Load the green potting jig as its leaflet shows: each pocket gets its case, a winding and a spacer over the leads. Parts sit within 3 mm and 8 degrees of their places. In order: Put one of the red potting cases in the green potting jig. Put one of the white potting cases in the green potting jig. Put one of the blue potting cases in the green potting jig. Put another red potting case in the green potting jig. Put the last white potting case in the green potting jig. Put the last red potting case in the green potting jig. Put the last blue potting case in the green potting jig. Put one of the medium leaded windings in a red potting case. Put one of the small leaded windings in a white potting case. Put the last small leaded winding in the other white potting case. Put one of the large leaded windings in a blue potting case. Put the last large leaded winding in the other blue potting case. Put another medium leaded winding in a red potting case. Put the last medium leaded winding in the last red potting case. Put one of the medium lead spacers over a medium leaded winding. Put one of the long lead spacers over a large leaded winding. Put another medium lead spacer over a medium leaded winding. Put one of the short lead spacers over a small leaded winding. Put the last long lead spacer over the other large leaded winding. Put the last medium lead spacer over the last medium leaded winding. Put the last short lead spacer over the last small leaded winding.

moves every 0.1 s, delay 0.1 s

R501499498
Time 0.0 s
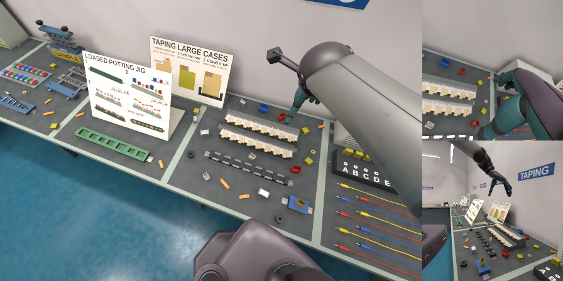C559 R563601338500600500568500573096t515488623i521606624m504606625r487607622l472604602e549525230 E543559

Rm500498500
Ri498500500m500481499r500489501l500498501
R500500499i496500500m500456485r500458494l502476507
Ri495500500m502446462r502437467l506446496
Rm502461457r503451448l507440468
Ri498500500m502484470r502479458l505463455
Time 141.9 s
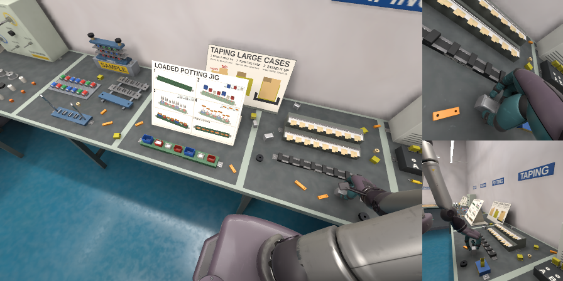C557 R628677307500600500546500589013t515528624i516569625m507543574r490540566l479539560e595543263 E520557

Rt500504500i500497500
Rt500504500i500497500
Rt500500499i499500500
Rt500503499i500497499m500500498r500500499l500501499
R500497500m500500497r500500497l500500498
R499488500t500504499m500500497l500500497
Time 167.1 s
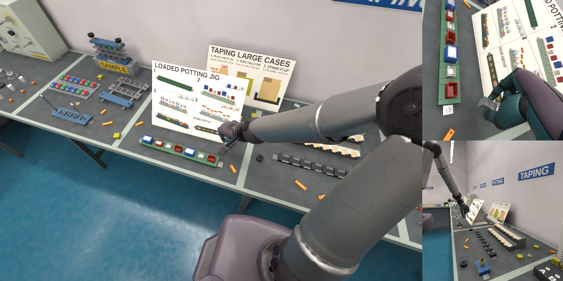C557 R513657349507600504445501583006t515531624i516561626m506544569r490540561l478540556e551533281 E520557

R473498491501512499500e450495486
R474498492501511499500e452498485
R474498492501511499500e454500484
R473499492501512499500e459502485
R470499494501514499500e468504491
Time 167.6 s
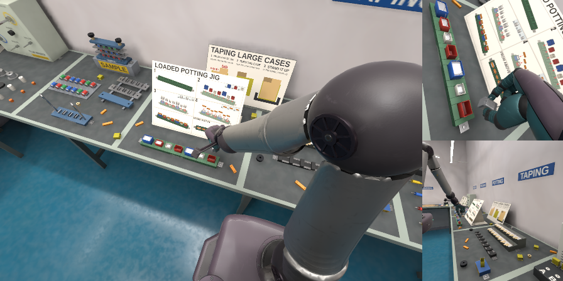C557 R501656346509600504461500592006t515531624i516561626m506544569r490540561l478540556e531532275 E520557

R467500496500517499500t501504499m500500499r500501499l501500499e477506501
R465500497500520499500e483508510
R464500499500521498500e482510514
R458500507500526498500e473516520
R450501517500531498500e461526527
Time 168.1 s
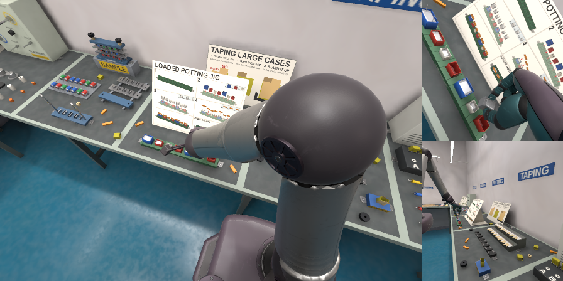C557 R486656346512599502489500599007t515531624i516561626m507544568r490541561l479540555e521536278 E520557

R447508524499533498500e453536533
R451516527499532498500
R465523520499522498500
R481524512500512499500
R493517504
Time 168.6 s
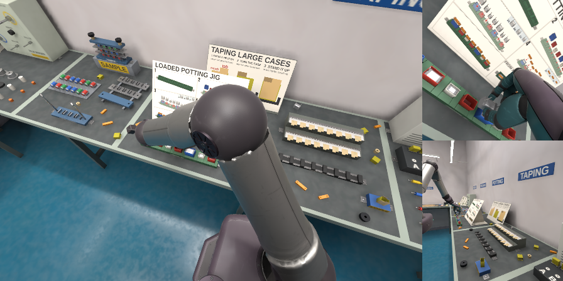C557 R466662355515599494532501595007t515531624i516561626m507544568r490541560l479540555e503552291 E520557

hold
hold
hold
R501502499501499499500
R500504499502499498500
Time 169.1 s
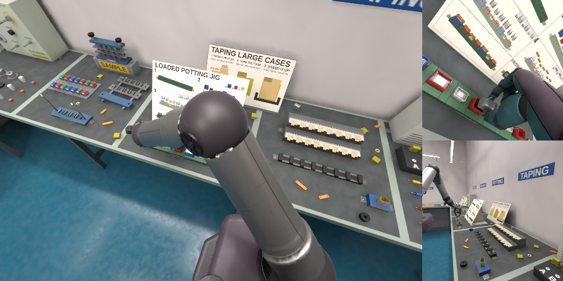C557 R464666356515599494534500594007t515531624i516561626m507544568r490541560l479540555e501553292 E520557

R500505499
R500504500
R499503500
R499504500500500501500
R501504499502500506500
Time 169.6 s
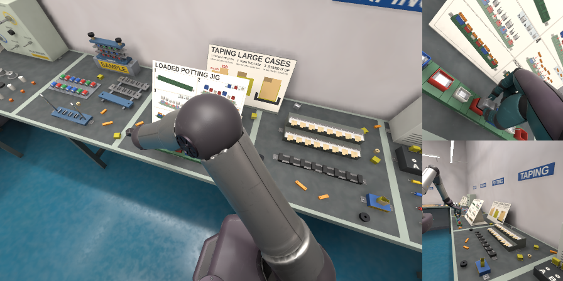C557 R464668357516599496533499594007t515531624i516561626m507544568r490541560l479540555e500555293 E520557

R504506498504500511500
R505506497504500512500
R504507497503500510500
Re497499496
hold
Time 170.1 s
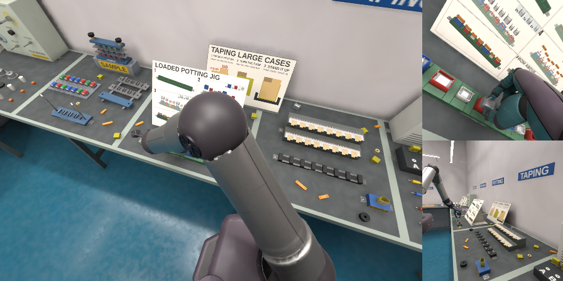C557 R465671356502600500533499594007t515531624i516561626m507544568r490541560l479540555e501553291 E520557

hold
hold
Rt501503499i500497499
Rt500501500i500499500
Rt500499500i500501500
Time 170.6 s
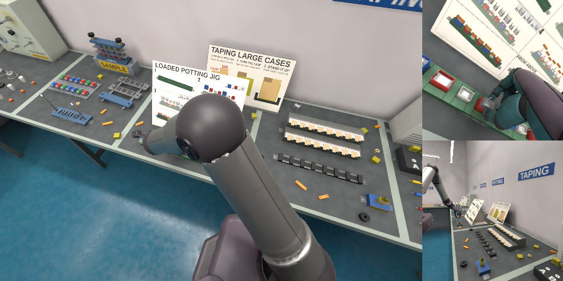C557 R465671356502600501533499594007t516531624i516561626m507544568r490541560l479540555e501553290 E520557

Rt500497500i500503500
Rt500497500i500504500
hold
Rm500500502r500500502l500500502
Rr500499503
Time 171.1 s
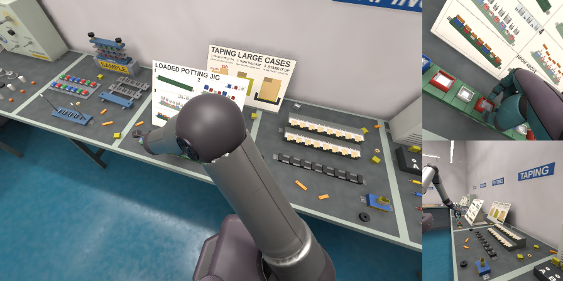C557 R465671356502600501533499594012t515528624i516565626m507544569r490541561l479540555e501553290 E520557

R502498499t500497500i500504500m500500502r500498503
R503489499m500500502r500499503l500500502
R508478499m500500502
R523469499500502500500i499501500m500500502
R541468500500503500500m500500502r500500501l500499501
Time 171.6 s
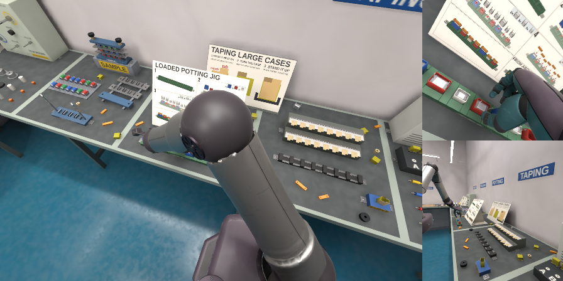C557 R468665356502600501534499594017t515525624i516569626m507544572r490540565l479540558e505549289 E520557

R558477500500504500500
R569488500500504500500t500499500i500501500m500500502e529479488
R574496500500504500500l500500501e525483489
R575499501500504500500e524486491
R575499501500504500500e524488493
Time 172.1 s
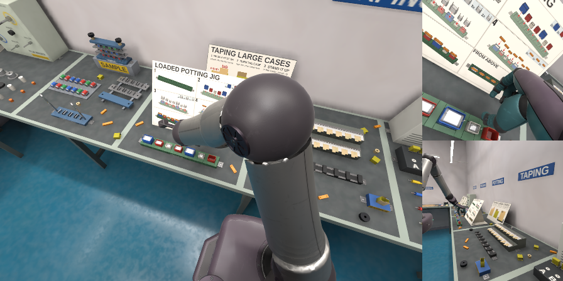C557 R497660357502600501540499592018t515524624i515570626m507544574r490540566l478539560e518539284 E520557

R575499500500505500500e523490495
R576499500500505500500e521491496
R576499500500505500500e519493498
R576500500500504500500e518495499
R575499500500504500500e517497502
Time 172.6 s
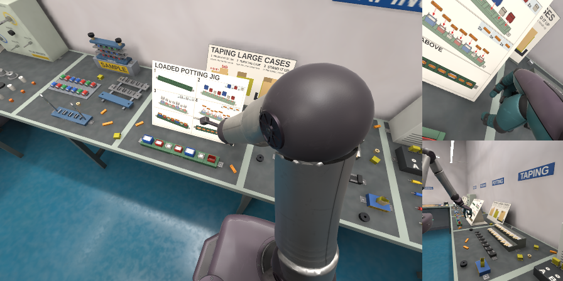C557 R531660358501600500546499589018t515524624i515570626m507544575r490540566l478539560e528535282 E520557

R575499503500505500500e516500506
R574499507500505500500e515502512
R572500516500505500500e518506519
R569499525500505500500
R563499538500505500500
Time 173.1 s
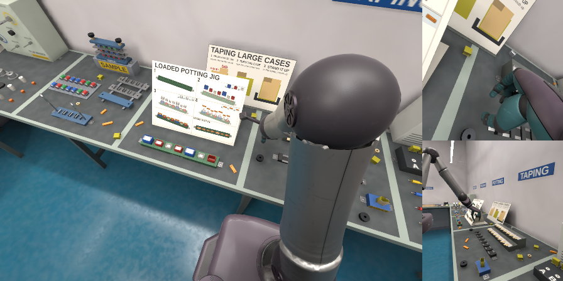C557 R564660363501600500552500585018t515524624i515570626m507544575r490540566l478539560e537537288 E520557

R556499547500505500500
R547498556501505500500
R539498562501505500500
R532498566501505500500e540531533
R528499568500504500500e534537535
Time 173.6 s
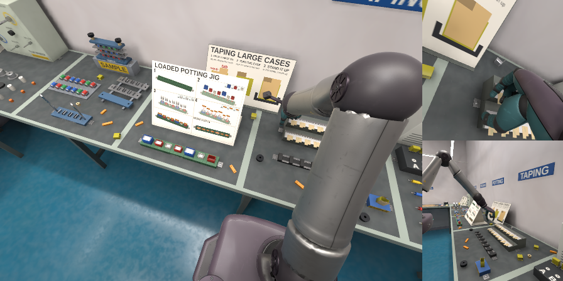C557 R584660388501600499559500581018t515524624i515570626m507544575r490540566l478539560e560546302 E520557

R528499568500504500500e530542535
R532499566501504500500e529546534
R540499561501505500500e529550532
R547500552501506500500e527553529
R551507537501505500500e526550522
